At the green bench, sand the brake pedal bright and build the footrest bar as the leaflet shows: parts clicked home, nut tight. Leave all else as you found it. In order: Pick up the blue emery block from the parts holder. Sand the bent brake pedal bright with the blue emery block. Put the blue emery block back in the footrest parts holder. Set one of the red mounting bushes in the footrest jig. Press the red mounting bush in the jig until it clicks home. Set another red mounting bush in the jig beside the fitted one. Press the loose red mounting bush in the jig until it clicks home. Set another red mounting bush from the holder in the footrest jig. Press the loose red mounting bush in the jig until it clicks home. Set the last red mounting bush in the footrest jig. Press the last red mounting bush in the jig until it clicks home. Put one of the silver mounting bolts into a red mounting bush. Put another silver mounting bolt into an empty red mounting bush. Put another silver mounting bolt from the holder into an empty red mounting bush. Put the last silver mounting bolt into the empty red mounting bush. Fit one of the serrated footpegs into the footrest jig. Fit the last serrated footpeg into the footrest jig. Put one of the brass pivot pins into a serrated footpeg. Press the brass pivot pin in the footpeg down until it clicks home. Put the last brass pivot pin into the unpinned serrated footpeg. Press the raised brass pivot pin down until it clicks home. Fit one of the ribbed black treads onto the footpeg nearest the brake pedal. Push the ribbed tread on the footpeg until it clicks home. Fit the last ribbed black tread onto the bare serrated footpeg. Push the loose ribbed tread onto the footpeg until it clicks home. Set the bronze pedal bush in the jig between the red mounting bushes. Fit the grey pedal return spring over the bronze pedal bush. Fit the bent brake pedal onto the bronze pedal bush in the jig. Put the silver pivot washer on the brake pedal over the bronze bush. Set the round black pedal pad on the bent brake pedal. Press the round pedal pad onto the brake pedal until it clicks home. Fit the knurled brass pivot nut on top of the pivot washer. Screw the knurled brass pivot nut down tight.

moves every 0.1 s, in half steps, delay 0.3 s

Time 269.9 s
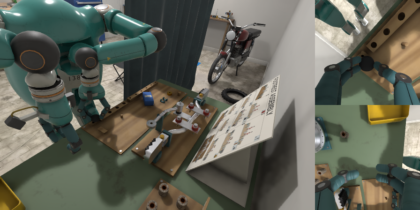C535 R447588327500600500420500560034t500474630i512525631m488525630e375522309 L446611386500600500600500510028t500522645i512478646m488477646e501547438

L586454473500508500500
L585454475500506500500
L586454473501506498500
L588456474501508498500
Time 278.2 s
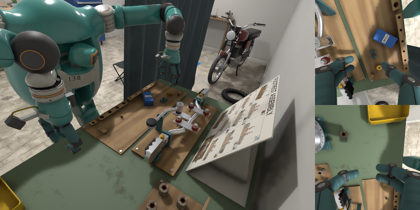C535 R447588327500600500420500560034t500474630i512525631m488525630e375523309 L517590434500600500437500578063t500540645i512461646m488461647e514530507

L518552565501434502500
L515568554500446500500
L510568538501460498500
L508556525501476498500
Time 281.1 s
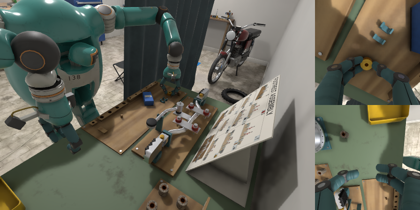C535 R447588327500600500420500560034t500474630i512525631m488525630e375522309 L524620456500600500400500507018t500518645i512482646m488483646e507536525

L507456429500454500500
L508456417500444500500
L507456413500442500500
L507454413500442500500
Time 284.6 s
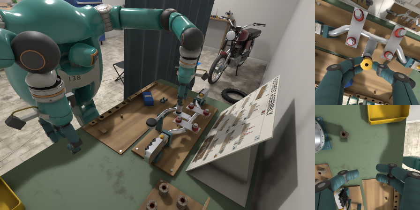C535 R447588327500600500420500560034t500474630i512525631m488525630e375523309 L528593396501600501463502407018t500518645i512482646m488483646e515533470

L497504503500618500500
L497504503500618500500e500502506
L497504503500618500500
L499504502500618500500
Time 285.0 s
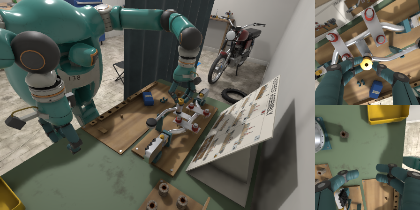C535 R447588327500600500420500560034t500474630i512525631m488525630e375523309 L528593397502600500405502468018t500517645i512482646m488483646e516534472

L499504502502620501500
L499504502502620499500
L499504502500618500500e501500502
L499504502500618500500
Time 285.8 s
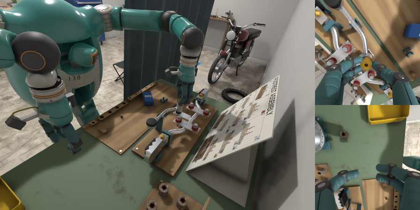C535 R447588327500600500420500560034t500474630i512525631m488525630e375523309 L529593397500600497497502600018t500517644i512482646m488482646e516536473

L498504499500618500500
L498504499502618499500
L498504499502618499500
L498504499502618501500e498500493
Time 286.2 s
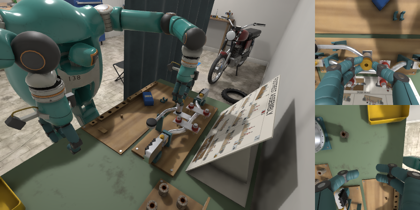C535 R447588327500600500420500560034t500474630i512525631m488525630e375523309 L529593397498600499568502574018t500517644i512482645m488482646e516536472

L498504499502618501500
L498504499500618500500
L498504501500618500500
L496504501502618499500e501498498
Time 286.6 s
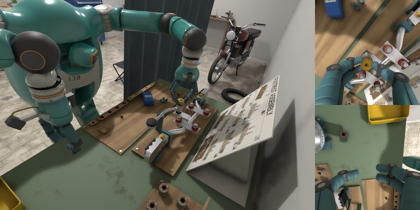C535 R447588327500600500420500560034t500474630i512525631m488525630e375522309 L529593397498600501600502495018t500518645i512482645m488483646e516537470

L496504501502610499500
L498504501500570500500
hold
hold
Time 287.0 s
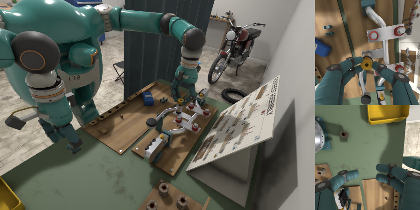C535 R447588327500600500420500560034t500474630i512525631m488525630e375523309 L529593396500600502551502414018t500518645i512482645m488483646e515537469

hold
Lt500493498i500505498m500505498
L499502502502492501500t500501500i500501500m500501500
L501502502500452500500t500501500i500499500m500499500
L501502504496408499500t500502500i500497500m500497500e501498511
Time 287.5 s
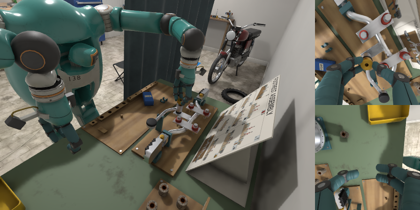C535 R447588327500600500420500560034t500474630i512525631m488525630e375523309 L529593396500600501533501406018t500518645i512482645m488483646e516537470

L501502504496386499500
L501500504498382501500
L499500502499382502500i500501500e501496502
L499500502500382500500i500501500
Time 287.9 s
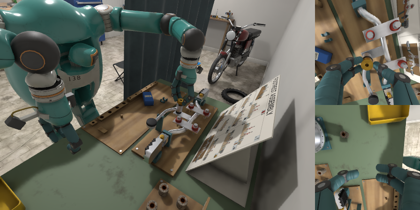C535 R447588327500600500420500560034t500474630i512525631m488525630e375523309 L529593397500600501563500423023t500521645i512481645m488481646e516537470

L498500501500382500500
L498498501500382500500
L498500499500382500500e498494499
L498502499499384502500
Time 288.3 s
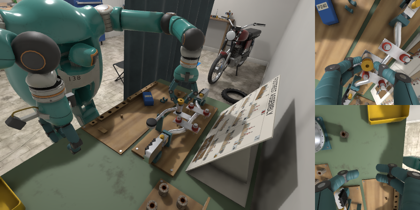C535 R447588327500600500420500560034t500474630i512525631m488525630e375523309 L529593397500600500600500501025t500522645i512480645m488480646e516537471

L498500499499382502500
L500502500500382500500
L500500500500382500500e500494500
L498500499500382500500
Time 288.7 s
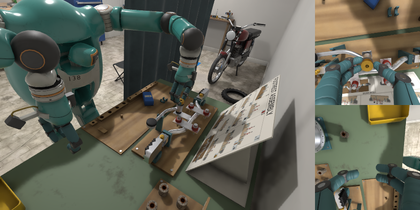C535 R447588327500600500420500560034t500474630i512525631m488525630e375522309 L528593397500600500562500578025t500522645i512480645m488480646e516536472

L499498498500382500500
L499500498500384500500
L500500500498384499500e500494500
L501500498498382499500
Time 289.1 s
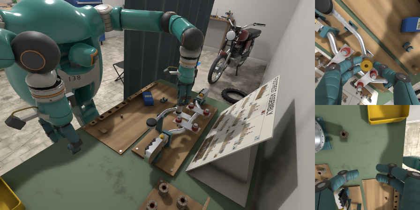C535 R447588327500600500420500560034t500474630i512525631m488525630e375523309 L528593397500600500478500598025t500521645i512480645m488479646e516536471

L501500498499380502500
L501502498499382502500m500499500e499496498
L501500498500384500500
L501498498500382500500
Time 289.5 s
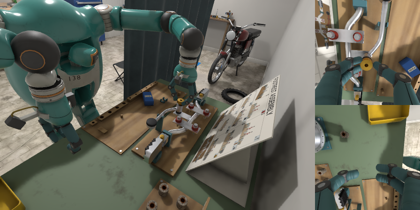C535 R447588327500600500420500560034t500474630i512525631m488525630e375522309 L528593397501600500410500544025t500521645i512480645m488479646e516535471

L502502501500382500500t500501500i500499500
L502502501500382500500e501494502
L502500501500384500500
L502500501500390500500i500499501
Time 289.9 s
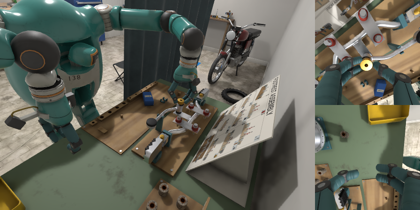C535 R447588327500600500420500560034t500474630i512525631m488525630e375522309 L528593396500600500414500448025t500521645i512480645m488478646e515535470

L502496501498430499500t500501500i500499501
Li500499501m500499500
Li500499500
hold
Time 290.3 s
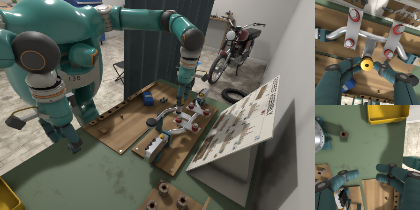C535 R447588327500600500420500560034t500474630i512525631m488525630e375523309 L529593396500600500473500404027t500522645i512479646m488478646e516534470

Lt500496500i500504500m500504500
hold
L500498500t500496500i500504500m500505500
L500500500t500501500i500505500m500505500
L500502500500508500500i500505500m500505500
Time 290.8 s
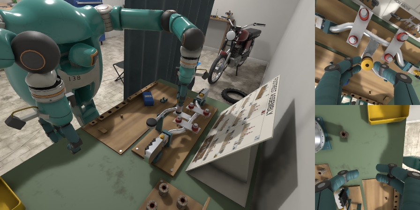C535 R447588327500600500420500560034t500474630i512525631m488525630e375523309 L529593397500600500483500401025t500521645i512480646m488479646e516534471

L498502499500548500500t500495499i500503499m500503499
L499500498500592500500t500485495i500508497m500508497e499498498
L499502498500614500500t500477490i500515493m500514494
L498500499500618500500t500477489i500517492m500516493
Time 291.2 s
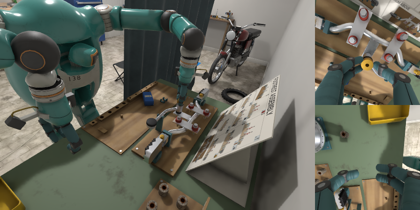C535 R447588327500600500420500560034t500474630i512525631m488525630e375523309 L529593397500600500476500403022t500522646i512483647m488483647e516534471

L498500501501618498500t500477490i500518493m500518493
L498500501501618498500t500478490e500498500
L498500501500618500500
L498500501500618500500i500518493
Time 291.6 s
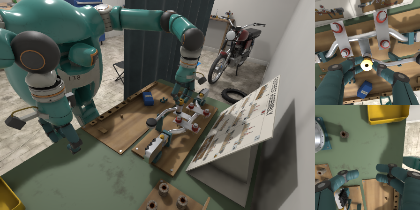C535 R447588327500600500420500560034t500474630i512525631m488525630e375523309 L528593396500600500417500444018t500518645i512483646m488483646e516535471

L498500501500618500500
L498500501502618501500e500500500
L499500502502618501500
L499500502500616500500
